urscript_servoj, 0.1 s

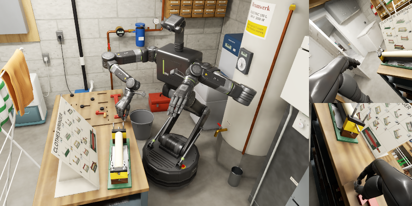R joints 94 30 -102 114 46 -75 89, 482 -56 30, 0 0 -100, 100 6 0, 2, tips 15 34 124, 16 59 126, 6 44 71, -10 40 62, -21 39 56. L joints 94 72 -62 124 54 -83 59, 495 330 272, 34 7 -94, -92 -18 -34, 96, tips 15 12 123, 21 -106 124, 4 -106 125, -13 -107 122, -28 -104 102. Torso joints 241. Base. Camera 1239 829 881, -64 -54 -54, -66 75 3
servoj([1.6349, 0.5290, -1.7821, 1.9866, 0.7949, -1.3160, 1.5601]) # right
rq_move(250) # right
set_thumb([0.015, 0.034, 0.124]) # right
set_index([0.016, 0.059, 0.126]) # right
set_middle([0.006, 0.044, 0.071]) # right
set_ring([-0.010, 0.040, 0.062]) # right
set_little([-0.021, 0.039, 0.056]) # right
servoj([1.6346, 1.2575, -1.0894, 2.1689, 0.9486, -1.4566, 1.0274]) # left
rq_move(0) # left
set_thumb([0.015, 0.012, 0.123]) # left
set_index([0.021, -0.106, 0.124]) # left
set_middle([0.004, -0.106, 0.125]) # left
set_ring([-0.013, -0.107, 0.122]) # left
set_little([-0.028, -0.104, 0.102]) # left
set_torso([0.241])
set_base([0.000, 0.000, 0.0000])

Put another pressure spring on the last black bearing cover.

rq_move(255) # right
set_thumb([0.016, 0.044, 0.121]) # right
set_index([0.018, 0.049, 0.123]) # right
set_middle([0.006, 0.044, 0.069]) # right
set_ring([-0.010, 0.040, 0.060]) # right
set_little([-0.020, 0.040, 0.055]) # right
